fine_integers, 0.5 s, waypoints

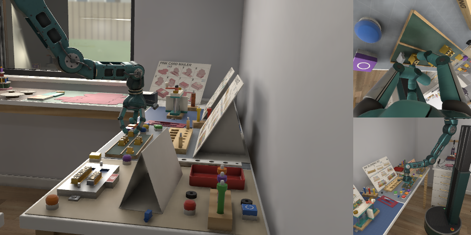R 488 106 33, -16 -39 -91, -35 -84 42, 33, tips 0 29 107, 19 11 152, -20 12 153. Base. Camera 282 -1251 372, 27 94 -20, 96 -27 4
48778,10566,3295,26618,-5340,-1107,3309,0,2949,10676,1857,1072,15218,-2045,1180,15305,0,0,0

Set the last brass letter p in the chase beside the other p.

48756,10550,3304,26630,-5347,-1093,1116,0,2974,10607,400,166,15012,-514,332,15123,-1,3,0
